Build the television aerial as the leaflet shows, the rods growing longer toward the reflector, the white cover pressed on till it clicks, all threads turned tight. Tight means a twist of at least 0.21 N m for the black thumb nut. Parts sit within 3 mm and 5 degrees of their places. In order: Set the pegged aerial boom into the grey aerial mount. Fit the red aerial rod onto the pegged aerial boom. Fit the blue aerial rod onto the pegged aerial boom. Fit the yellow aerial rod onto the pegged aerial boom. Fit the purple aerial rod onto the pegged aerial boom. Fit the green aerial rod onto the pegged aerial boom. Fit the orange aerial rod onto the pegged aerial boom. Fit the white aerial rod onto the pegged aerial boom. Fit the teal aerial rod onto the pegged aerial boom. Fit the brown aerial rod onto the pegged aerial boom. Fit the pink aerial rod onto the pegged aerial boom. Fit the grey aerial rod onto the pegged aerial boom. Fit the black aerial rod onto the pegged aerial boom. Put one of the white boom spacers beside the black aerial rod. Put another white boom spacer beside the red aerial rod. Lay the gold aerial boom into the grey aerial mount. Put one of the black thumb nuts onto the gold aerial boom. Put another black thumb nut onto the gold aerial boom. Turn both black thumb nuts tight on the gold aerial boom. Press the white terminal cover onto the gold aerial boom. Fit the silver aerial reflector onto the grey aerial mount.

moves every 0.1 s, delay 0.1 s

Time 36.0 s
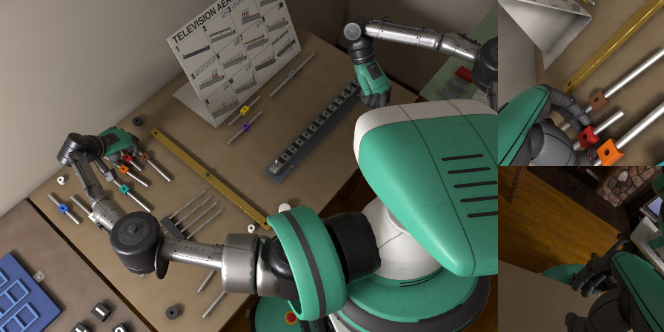C561 R585730429499600498556499417028t515525624i524568625m506568625r490540566l478539560e638671407 L413755400491599513434504425027t515474624i524432625m507432625r490460566l479461560e449691314

Lt500498500i500503500m500502500
L500500500t500493500i500505500m500508500
Lt500490500i500505500m500510500
Lt500496500i500506500m500505500
Lt500502500i500506500m499500500
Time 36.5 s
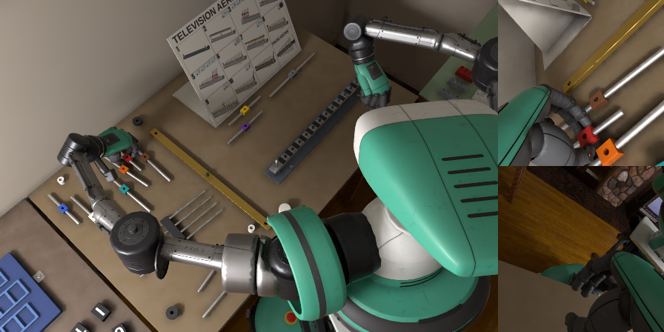C561 R585729429499600498556499417028t515525624i524568625m506568625r490540566l478539560e638671407 L413755400491599513434504425017t515469624i524437626m507438625r490460566l479461560e449691314

Lt500497499i500502499m499503499
Lt501488497i499502498m499506498r500499498l500500498
Lt502481495i499504498m500508497r500500497l500500497
L501498500t502481494i499506498m500508497l501500497
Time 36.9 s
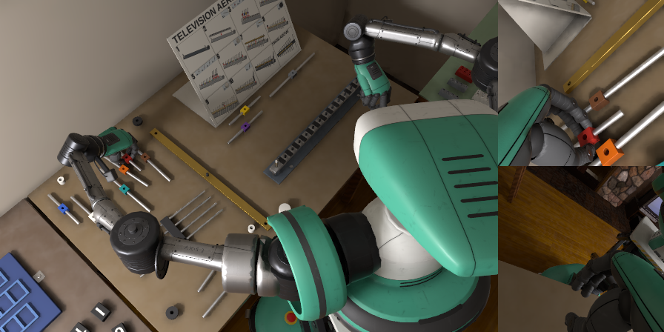C561 R585729429499600498556499417028t515525624i524568625m506568625r490540566l478539560e638671407 L413755400491599513434504425015t515469624i524439625m506440625r490460565l479461559e449691314

L503490500t502483494i499508497m500509496r500500497l501499497
L505479500r500500497e497488493
L508463499t501484495i499508498l500500498
L512453499r500500497l500500498
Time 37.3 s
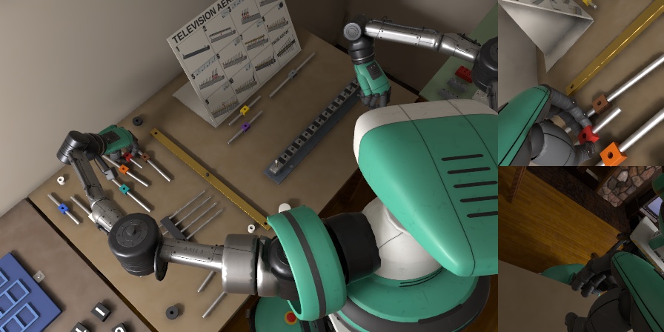C561 R585730429499600498556499417028t515525624i524568625m506568625r490540566l478539560e638671407 L414751400491599513434504425013t515467624i524439625m506440625r490460561l479460555e448689312

L522448498
L534451498500500499500r500499497l500499498
L547465498
L558482497
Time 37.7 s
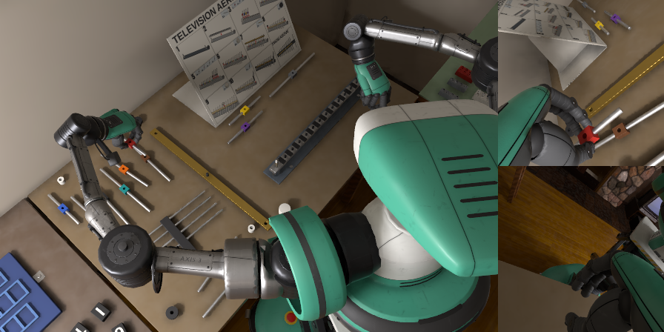C561 R585729429499600498556499417028t515525624i524568625m506568625r490540566l478539560e638671407 L421734399491599514434504425013t515467624i524439625m506440625r490460559l479460553e447683303

L564494497r499499499l500499499
L565498496
L565500496
L565500496r500499499l500499499
